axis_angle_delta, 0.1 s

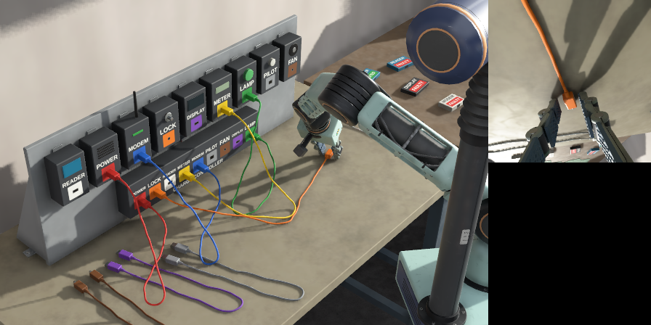R 634 190 25, 49 -31 -82, 55 84 1, 32. Base. Camera -1042 616 1209, 81 -9 -58, -12 -99 0

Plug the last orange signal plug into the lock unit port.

gripper: 0.0
base: 0.0 0.0 0.0
